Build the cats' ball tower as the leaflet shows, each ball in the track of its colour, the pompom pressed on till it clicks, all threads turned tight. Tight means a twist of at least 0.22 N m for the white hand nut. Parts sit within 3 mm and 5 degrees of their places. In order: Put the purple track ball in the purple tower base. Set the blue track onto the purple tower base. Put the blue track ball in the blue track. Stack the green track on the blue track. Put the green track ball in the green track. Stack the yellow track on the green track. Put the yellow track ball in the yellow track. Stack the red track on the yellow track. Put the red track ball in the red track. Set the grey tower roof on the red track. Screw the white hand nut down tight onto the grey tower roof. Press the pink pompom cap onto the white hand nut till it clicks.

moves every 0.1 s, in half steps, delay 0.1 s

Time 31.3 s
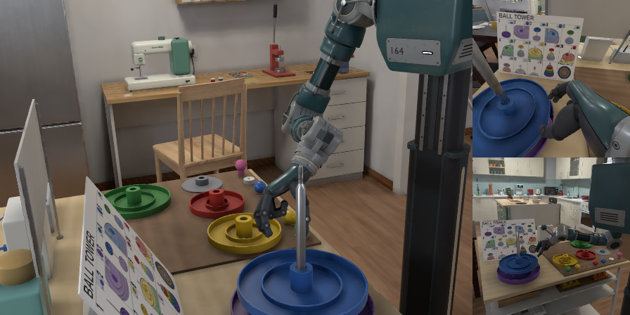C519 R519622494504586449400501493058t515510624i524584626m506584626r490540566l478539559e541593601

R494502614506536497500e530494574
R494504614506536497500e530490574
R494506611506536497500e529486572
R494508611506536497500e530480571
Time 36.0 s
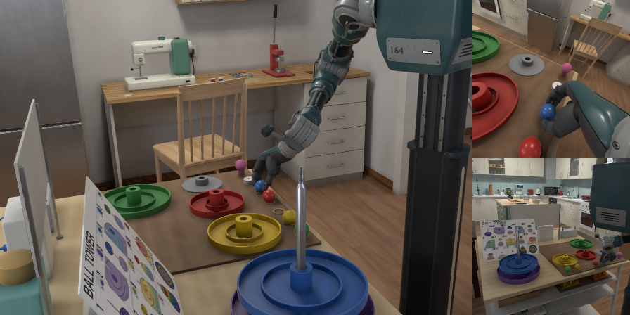C519 R510643610468594486459500591031t515521624i524568625m507568625r490540563l479539557e572565659

Rl501500498
Rr500500497l500501498
R501494496l500501498
R501468484500496500500
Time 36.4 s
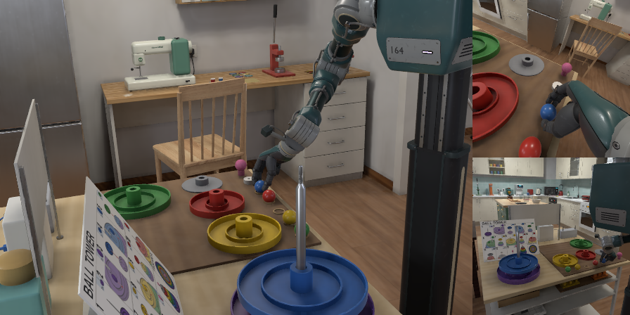C519 R510643610468594486459500591031t515521624i524568625m507568625r490540560l479540555e572565659

R498438466500488500500r500501498l500501498e481482512
R498426439499476501500e465484509
R500434416499466501500t502511498i499494499r500501498l500501498e456496498
R501448401500462500500t502513498m499494499r500501498e452512484
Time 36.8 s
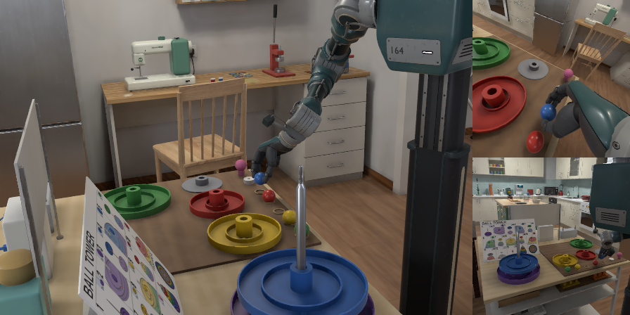C519 R510633604469593483452500588031t515521624i524568625m507568625r490541558l478541552e569563661

R502458394500460500500t502514497i499493498m499494498e452524473
R503468389499460501500t501510498i499494498m500496498r499501499e456532465
R504474388499460501500t501511498m500495498r499502499e458538460
R507480388499460501500t501513498i499493499e462542452
